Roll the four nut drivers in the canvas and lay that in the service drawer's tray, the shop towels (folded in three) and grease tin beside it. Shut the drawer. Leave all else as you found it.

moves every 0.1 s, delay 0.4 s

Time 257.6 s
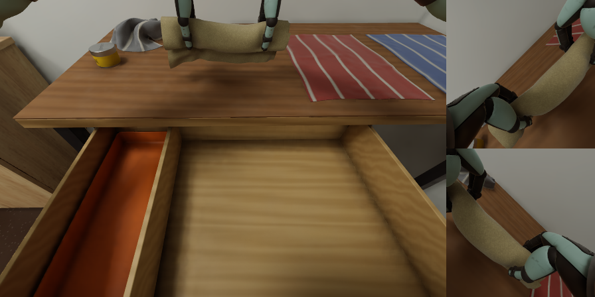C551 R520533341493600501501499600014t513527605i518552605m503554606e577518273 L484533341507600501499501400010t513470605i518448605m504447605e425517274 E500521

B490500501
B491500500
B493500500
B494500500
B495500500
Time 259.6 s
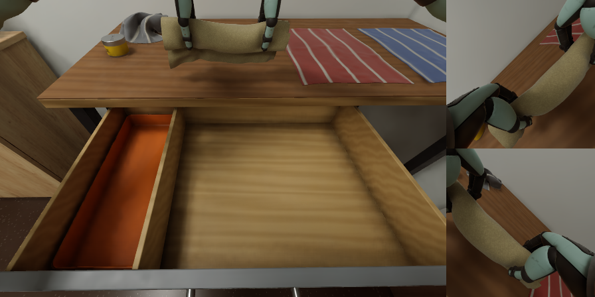C551 R520533341493600501501499600014t513527605i518552605m503554606e577519274 L484533341507600501499501400010t513470605i518448605m504447605e425517275 E500521

hold
hold
hold
R500496497 L500496497
R500490497e496496499 L500490497e504497499
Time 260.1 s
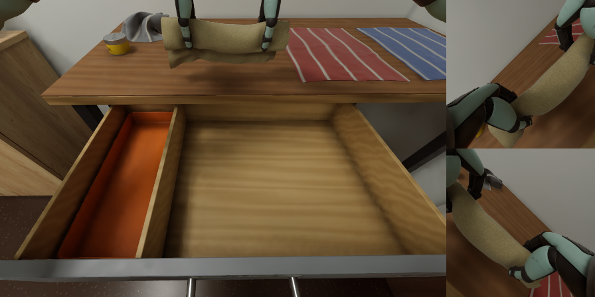C551 R520533341493600501501499600014t513527605i518552605m503554606e577519274 L484533341507600501499501400010t513470605i518448605m504447605e425517275 E500521

R500482497501500500500e495488496 L500482497501500500500e506488496
R500474495e493481493 L500474495e507481493
R500470495501500500500e491478492 L500470495501500500500e510479492
R500471497e489477492 L500471497e511478492
R500477499e490479493 L500478499e511481492
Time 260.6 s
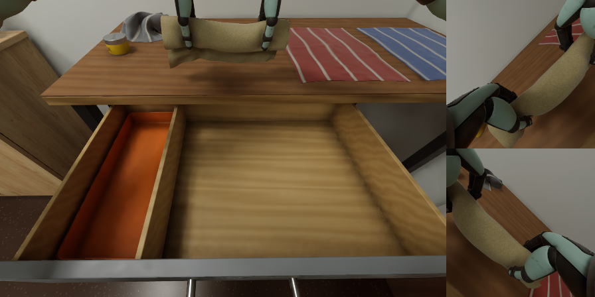C551 R520532341493600501501499600014t513527605i518552605m503554606e577517273 L484532342507600501499501400010t513470605i518448605m504447605e426516274 E500521

R500480500e490481493 L499480500e510481493
R500481499e491482493 L499480499e509482493
R500480498e491482493 L500480498e510482493
R500480498e489482493 L500480498e511482493
R500479499e488481493 L500479499e512482492
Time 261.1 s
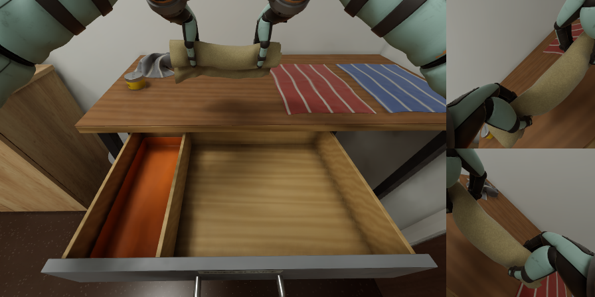C545 R520537351493600502501498600014t513526605i518552605m503553606e573523280 L484537352507600502499502400010t513470605i518448605m504447605e430522280 E500521

R500481499e488482493 L500481499e513483493
R500483500e487483493 L500483499e513483493
R500482500e485482493 L500482500500500500500e515482492
R500484500500500500500e485484493 L499485500e516484492
R500491500e486488494 L500491500500500500500e515488493
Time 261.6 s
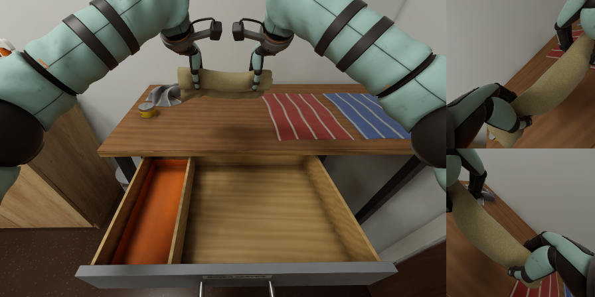C540 R520544361493600502501498600014t513526605i518552605m503553606e569529285 L484544362507600502499502400010t513470605i518448605m504447605e435529286 E500521

R500499500e489498498 L500498500499500500500e512498497
R501501500500501500500e493503501 L500501499
hold
R500495499500500500500
R500495496
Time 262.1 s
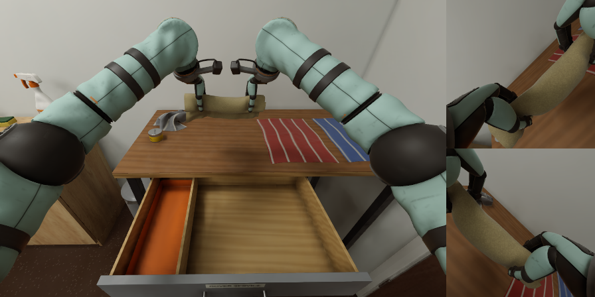C536 R520555373493600502501498600014t513526605i518552605m503553606e563540292 L484555373507600501499501400010t513470605i518448605m504447605e441539292 E500521

hold
hold
hold
hold
R500498498
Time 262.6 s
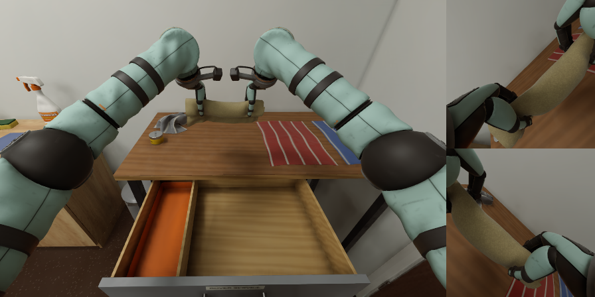C536 R520555372493600501501499600014t513526605i518552605m503553606e563540291 L484555372507600500499500400010t513470605i518448605m504447605e440539292 E500521

hold
hold
hold
hold
hold
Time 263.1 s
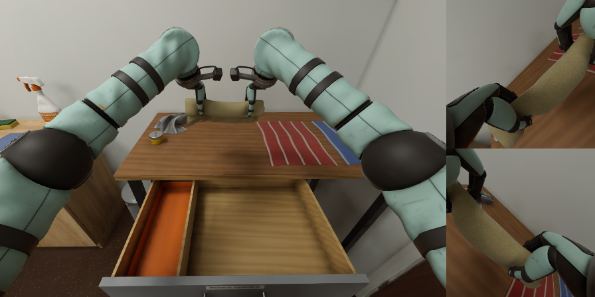C536 R520555372493600501501499600014t513526605i518552605m503553606e563540291 L484555373507600500499500400010t513470605i518448605m504447605e440539292 E500521

L500498498 B500499502
B499498504
B499497507
B499496509
B498494511
B498493513
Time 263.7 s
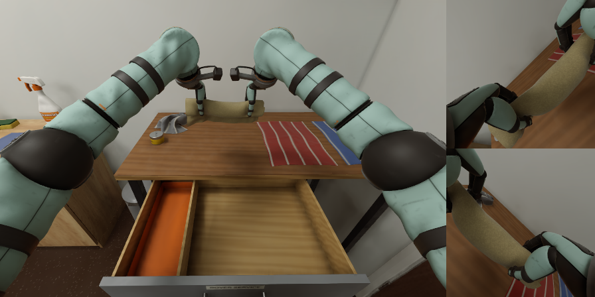C536 R520555372493600501501499600014t513526605i518552605m503553606e563540291 L484555373507600500499500400010t513470605i518448605m504447605e441539292 E500521

B498493514
B498493515
B498492516
B498492517
B497492517
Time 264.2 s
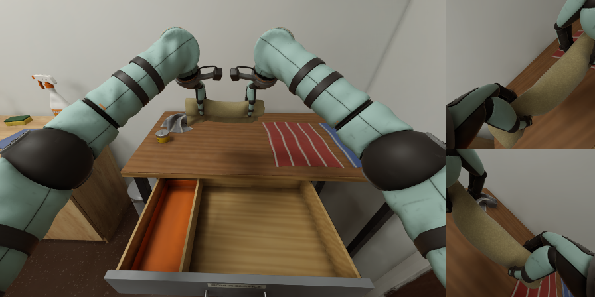C536 R520555372493600501501499600014t513526605i518552605m503553606e563540291 L484555373507600500499500400010t513470605i518448605m504447605e441539292 E500521

B497492516
B498492516
B498493515
B498494513
B498494511
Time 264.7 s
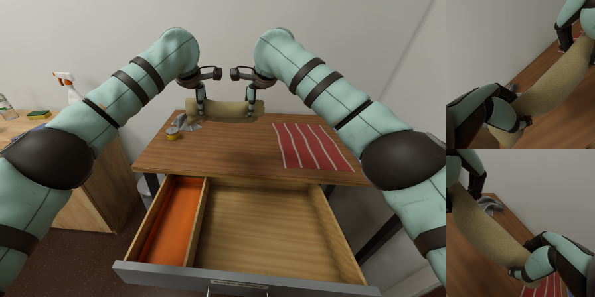C536 R520555372493600501501499600014t513526605i518552605m503553606e563540291 L484555373507600500499500400010t513470605i518448605m504447605e441539292 E500521

B499495509
B499497507
B499498505
hold
B500499501
